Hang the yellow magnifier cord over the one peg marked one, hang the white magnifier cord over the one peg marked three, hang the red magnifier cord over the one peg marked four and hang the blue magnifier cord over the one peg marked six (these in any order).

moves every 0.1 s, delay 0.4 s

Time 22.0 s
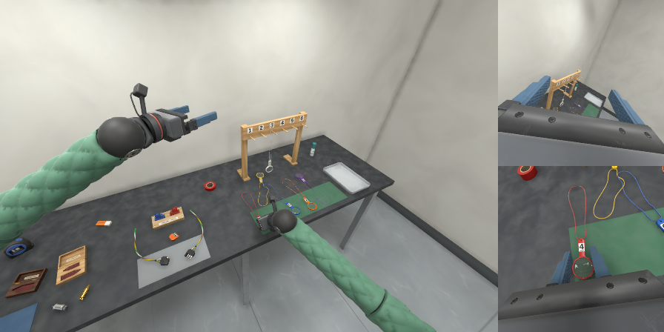C538 R516693394469574560589500546034e619669270 L466561388561507579579489439110e331612295

hold
hold
hold
hold
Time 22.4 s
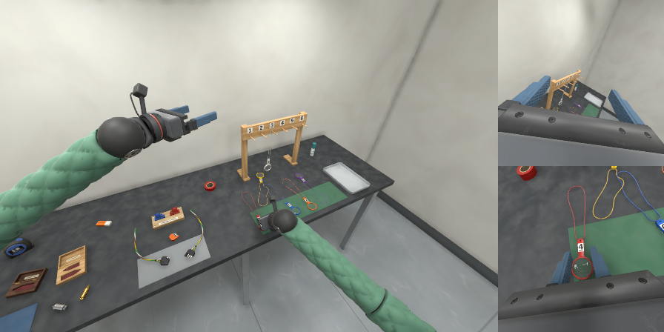C538 R516694395469574560589500546034e619669270 L466561388561507579579489439110e331612295

hold
hold
hold
hold
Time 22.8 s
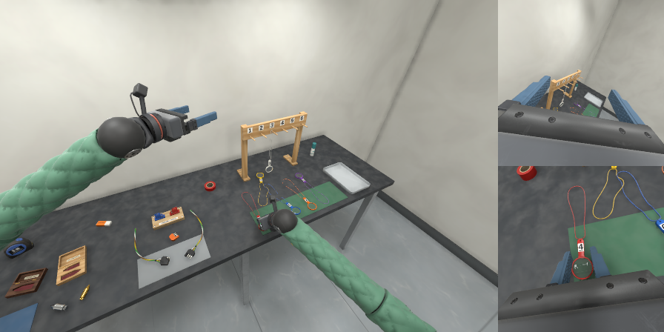C538 R516694395469574560589500546034e619669270 L466561388561507579579489439110e331612295

hold
hold
R498503504
R496507509500501500500
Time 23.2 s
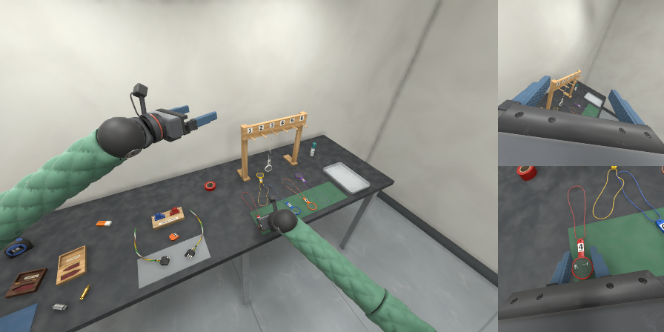C538 R516693395469574560589500546034e619669270 L466561388561507579579489439110e331612295

R496509509
R497509507500501500500
R498508504
R500506501
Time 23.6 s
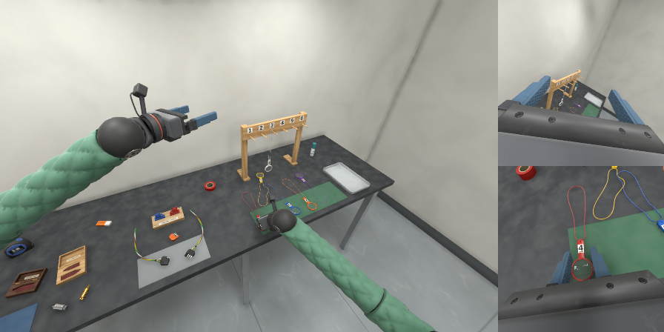C538 R515695396469574560589500545034e618670271 L466561388561507579579489439110e331612295

R501503499
hold
hold
hold
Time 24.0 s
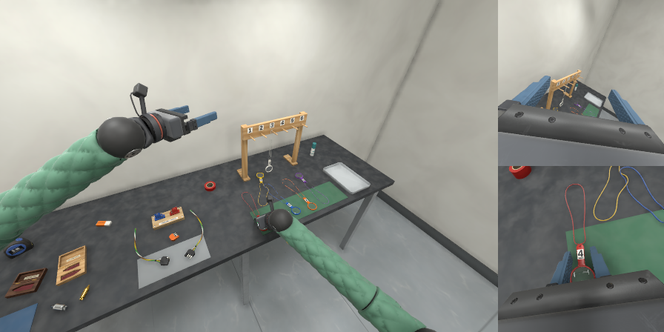C538 R514699399470574561590500544034e615670272 L466561388561507579579489439110e331612295

R501499499
hold
hold
R500498499500500500475
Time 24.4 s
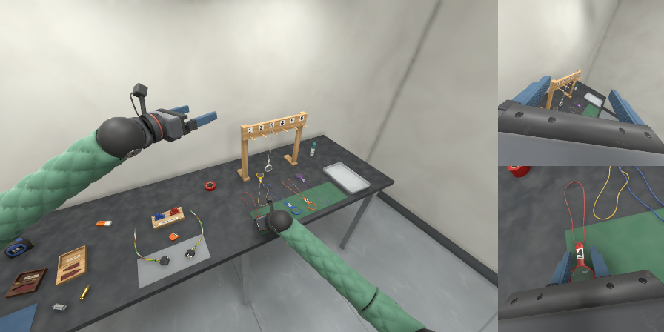C538 R514700399470574561590500544034e614671272 L466561388561507579579489439110e331612295

hold
hold
hold
R502493500500500501494
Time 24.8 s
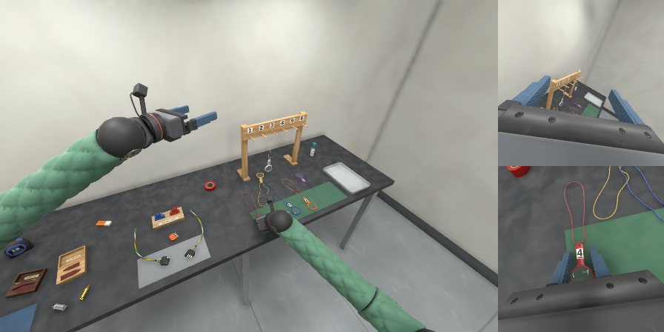C538 R514700399470574561590500544034e615671272 L466561388561507579579489439110e331612295

R505482503501500501500
R507467508
R509455512501501500500
R510448514501501501500
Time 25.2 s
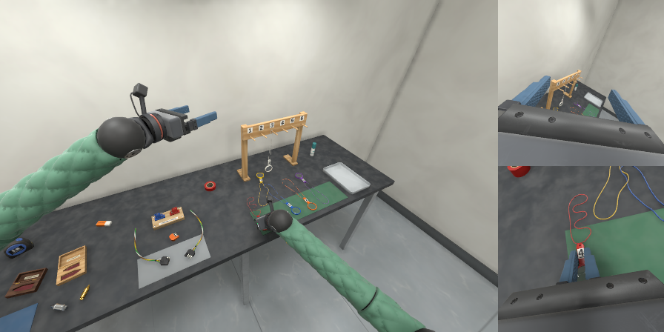C538 R514700399470574561590500544013e614671272 L466561388561507579579489439110e331612295

R511446514502500501500
R512445516502500501500e509481526
R513448517
R515448519502500501500
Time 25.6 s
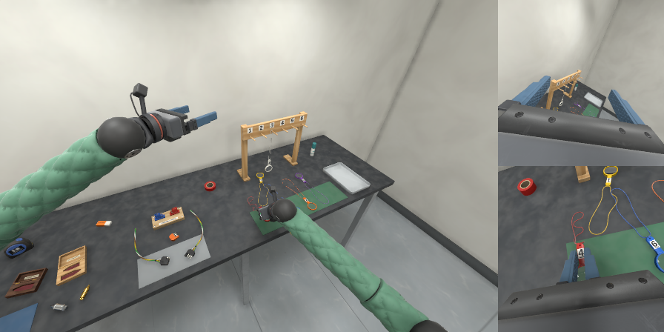C538 R517685403470573562590500544013e617668276 L466561388561507579579489439110e331612295

R516449522
R518452524502501501500
R519453526502501501500
R521456528502501501500
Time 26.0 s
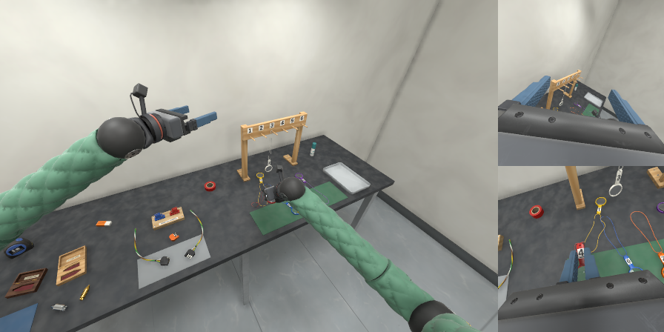C538 R521665410470571563590500543013e621661286 L466561388561507579579489439110e331612294

R522458530
R523459532502500501500
R524459533503500501500
R524460533
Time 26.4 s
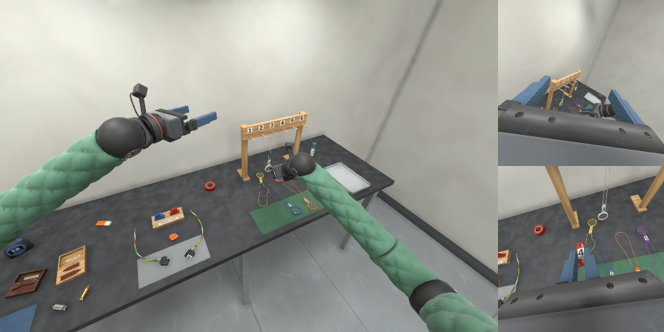C538 R529642422469569566590500543013e623652296 L466561388561507579579489439110e331611294

R524459533502501501500
R523459533502501501500
R524459533502501501500
R523461532502501501500
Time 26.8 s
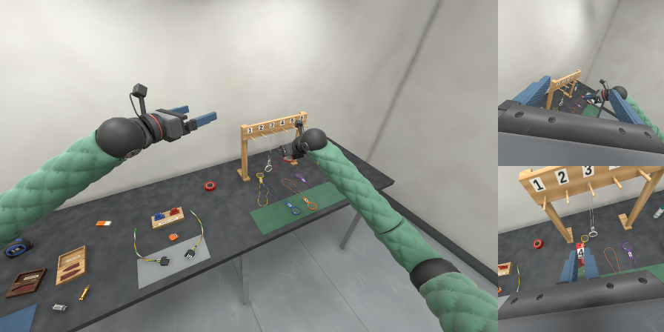C538 R539626436468567568591500543013e625642305 L466561388561507579579489439110e331611294

R523463530503501501500
R520467526
R515475519
R509483511
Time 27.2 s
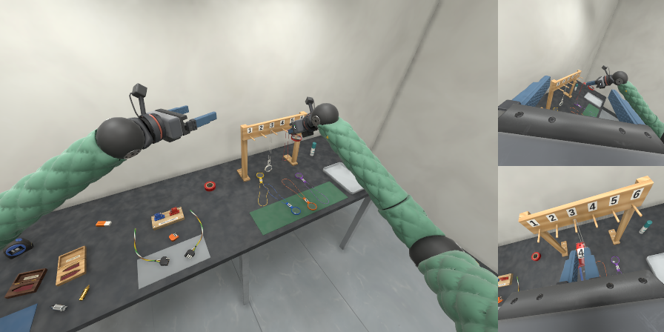C539 R548609451468565569591500541013e626631315 L466561388561507579579489439110e331611294

hold
R502497499
hold
hold
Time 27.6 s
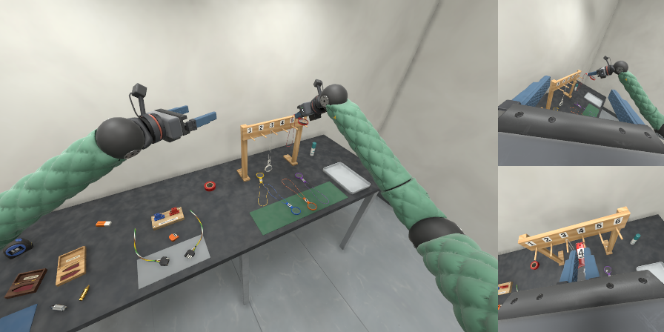C539 R555597461468563571591500541013e625621322 L466561387561507579579489439110e331611293

hold
hold
R501499498
hold
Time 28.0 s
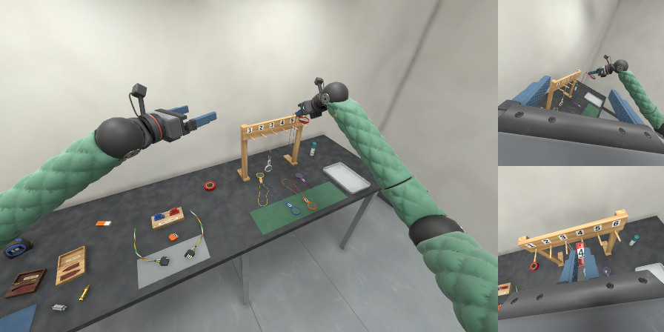C539 R556596462468563571591500541013e625620323 L466561387561507579579489439110e331611293

hold
hold
hold
hold
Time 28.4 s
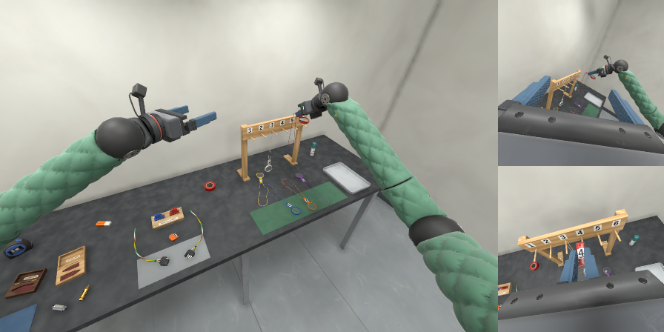C539 R556597462468563571591500541013e625620323 L465561387561507579579489439110e331611293

hold
hold
hold
hold
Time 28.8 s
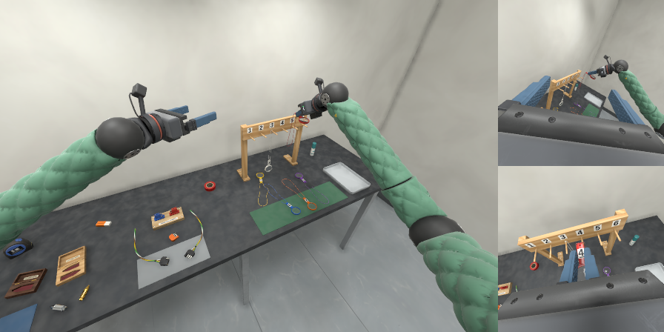C539 R556597462468563571591500541013e625620323 L466561387561507579579489439110e331611293

hold
hold
hold
hold
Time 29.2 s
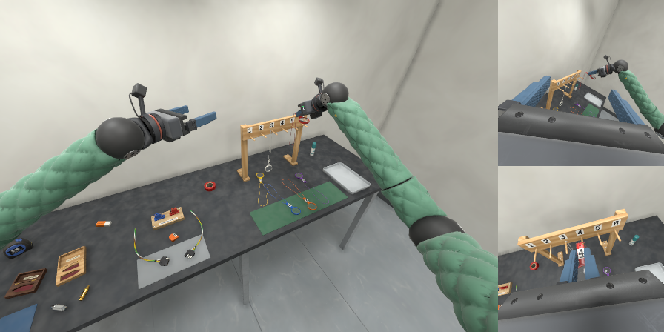C539 R556597462468563571591500541013e625620323 L466561387561507579579489439110e331611293

R497500507e486501508
R492501516
R488502523
R489502524
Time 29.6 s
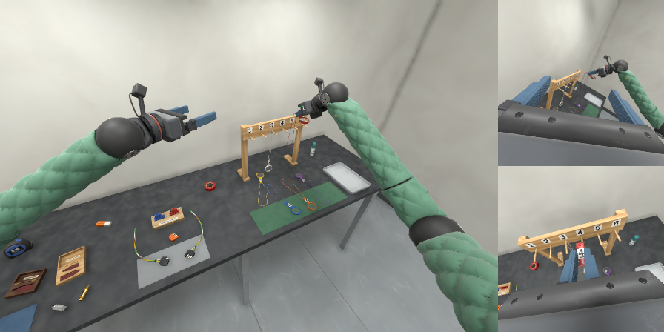C539 R556597462468563571591500541013e625620323 L466561387561507579579489439110e331611293

R491505523
R496510520
R504520515
R511529509
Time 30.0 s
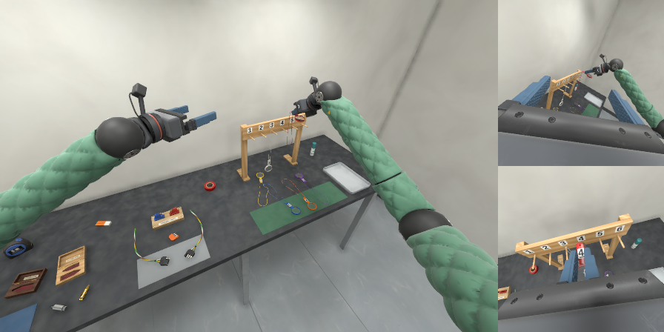C539 R553598468468563571591500541013e620619327 L465561387561507579579489439110e331611293

R515536505
R514538504
R510540502
R504543500501500500500e489518494
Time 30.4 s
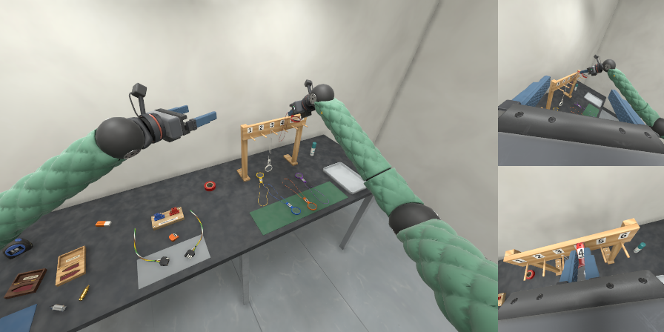C539 R551605478468563571591500541013e615617331 L466561387561507579579489439110e331611293

R501547499
R500547498502500501500
R499546497505499502500
R497547497508498504500
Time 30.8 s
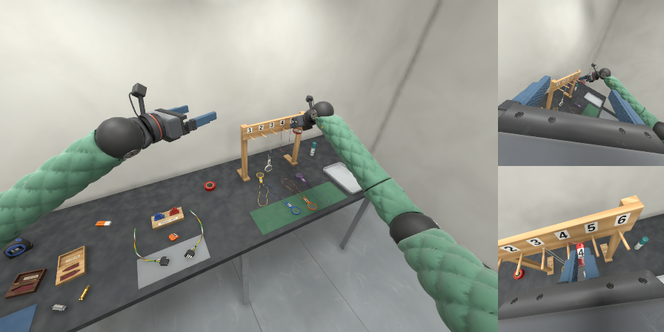C539 R555620480468563571591500541013e615623327 L466561387561507579579489439110e331611293

R495544498510498505500
R493543499510497505500
R489538504508497504500
R484534510507498503500
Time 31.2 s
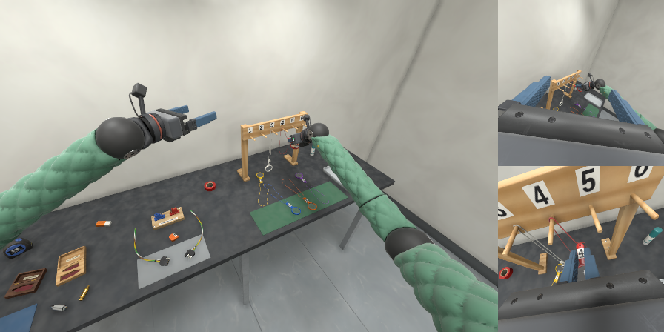C539 R555643480466559573591500542013e613633321 L466561387561507579579489439110e331611293

R481529514505498502500
R483526515504498502500
R487518512503498502500
R491512507502499501500
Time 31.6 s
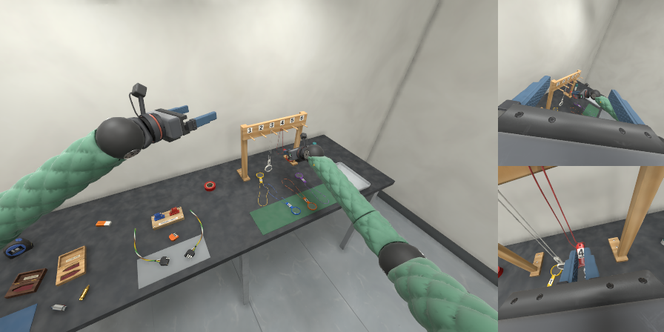C539 R551662481459547579589500546013e609642316 L466561387561507579579489439110e331611294

R496504502
hold
hold
hold
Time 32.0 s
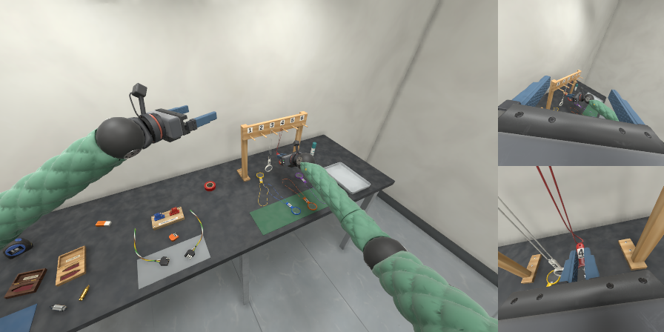C539 R544672488456541580587500549013e600642320 L466561387561507579579489439110e331611293

hold
hold
hold
R500497498
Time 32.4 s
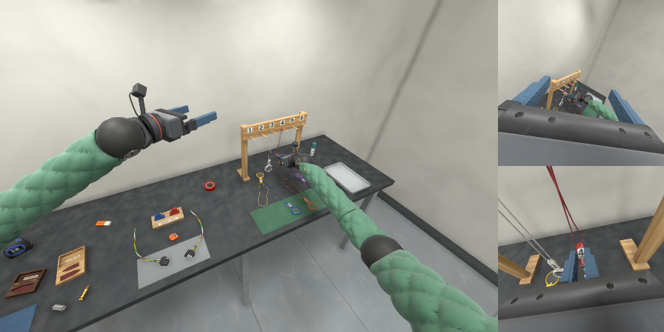C539 R543673488456541580587500548013e598642321 L466561387561507579579489439110e331611294

hold
hold
hold
hold
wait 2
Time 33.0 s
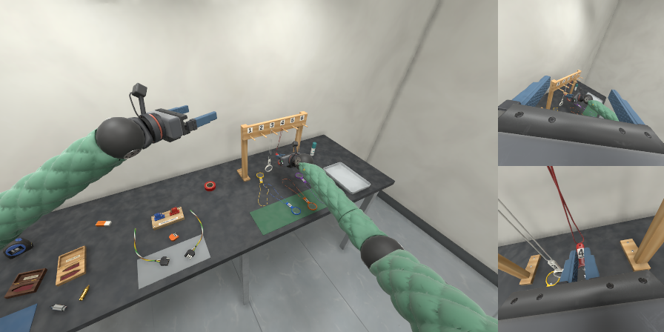C539 R543673488456541580588500548013e598642321 L466561387561507579579489439110e331611294

R501498498501500500521
hold
hold
R500497498
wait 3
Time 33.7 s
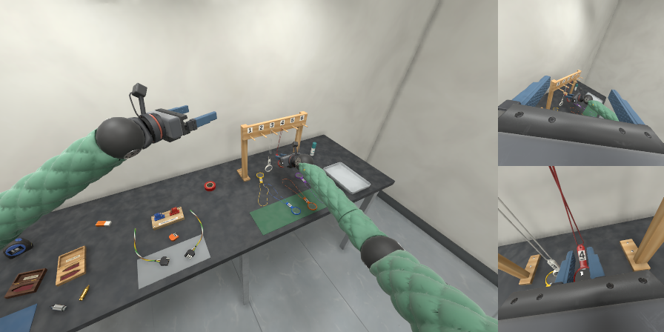C539 R543673488456540580587499548033e598642320 L466561387561507579579489439110e331611294

hold
hold
hold
hold
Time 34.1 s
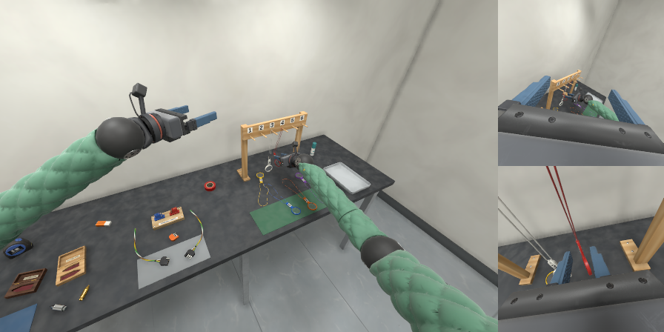C539 R543673488456540580587499548034e598642320 L466561387561507579579489439110e331611294

hold
hold
hold
hold
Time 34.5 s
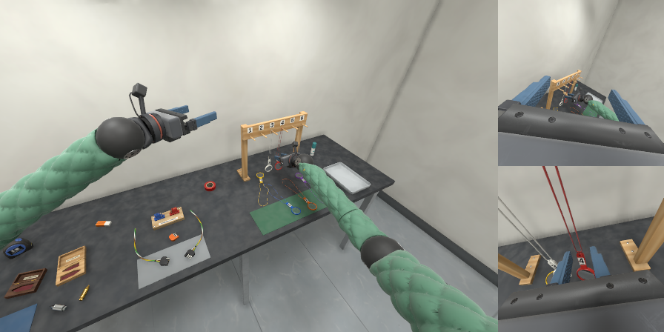C539 R543673488456540580587499548034e598642320 L466561387561507579579489439110e331611294

hold
R506498488498500500490
R512498476497500499500
R519499463496499497500
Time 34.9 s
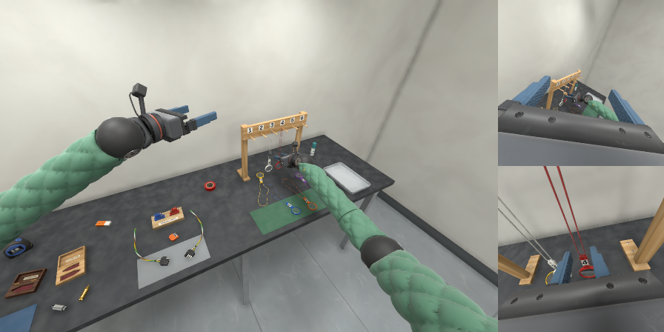C539 R543673488456540580587499548034e598642320 L466561387561507579579489439110e331611294

R521500455495499496500e527514473
R522501451494499496500e528513470
R519503449492498495500e528510472
R505506455489498493500e519504483
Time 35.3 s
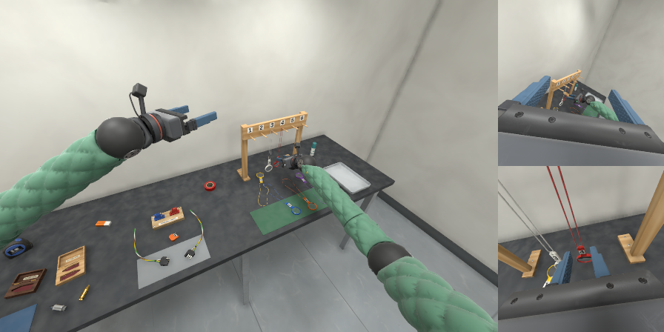C539 R547673481457543579588500548034e603644316 L466561387561507579579489439110e331611293

R490511461486498492500
R478513469485498491500
R474515472484498490500 L500499499
R471514474483498490500
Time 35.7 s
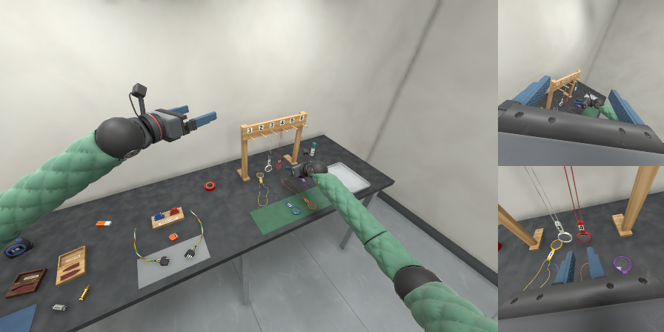C538 R554674464459552575587498550024e616651302 L466561387561507579579489439110e331611294

R473512474483498490500
R474512474484497490500 L502498498
R474512474484497490500
R474511474484498490500 L502498498
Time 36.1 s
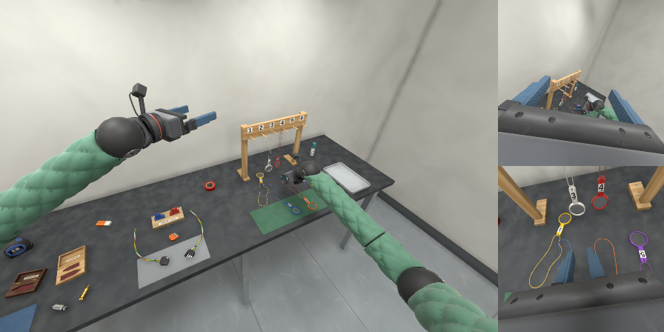C538 R545681449466574558585498552024e618651301 L465561388562507578579489439110e330611294

R473511473484498490500
R474511474484498490500
R473511474484498490500
R474510474484498490500
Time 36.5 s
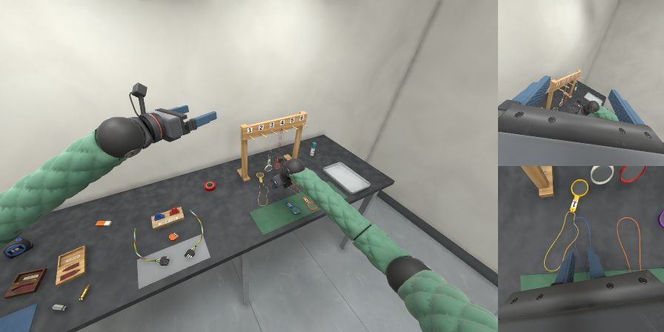C538 R535686439476588541583498555024e613648308 L466561388561507579579489439110e331611294

R478508477486499491500e467496517
R483506481489499493500e471498513
R487504486492499495500
R495500493
